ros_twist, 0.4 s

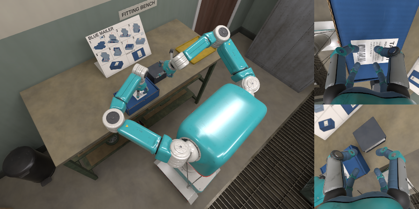R 476 -54 1027, 56 -7 -83, -83 -14 -54, 60, tips 0 -36 123, 36 0 123, 0 37 123, -37 0 123. L 504 131 939, 14 -1 -99, 73 68 10, 50, tips 0 32 123, 32 0 123, 0 -32 124, -32 0 123. Base. Camera -15 493 1820, 36 -37 -85, -68 -74 3

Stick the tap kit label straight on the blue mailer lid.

right_twist: {linear: {x: -0.001, y: 0.000, z: 0.000}, angular: {x: 0.00, y: 0.00, z: 0.00}}
right_gripper: {position: 0.060}
right_thumb: {thumb_x: 0.000, thumb_y: 0.000, thumb_z: 0.000}
right_index: {index_x: 0.000, index_y: 0.000, index_z: 0.000}
right_middle: {middle_x: 0.000, middle_y: 0.000, middle_z: 0.000}
right_ring: {ring_x: 0.000, ring_y: 0.000, ring_z: 0.000}
left_twist: {linear: {x: 0.048, y: -0.003, z: -0.021}, angular: {x: 0.00, y: 0.00, z: 0.00}}
left_gripper: {position: 0.050}
left_thumb: {thumb_x: 0.000, thumb_y: 0.000, thumb_z: 0.000}
left_index: {index_x: 0.000, index_y: 0.000, index_z: 0.000}
left_middle: {middle_x: 0.000, middle_y: 0.000, middle_z: 0.000}
left_ring: {ring_x: 0.000, ring_y: 0.000, ring_z: 0.000}
cmd_vel: {linear: {x: 0.000, y: 0.000}, angular: {z: 0.000}}
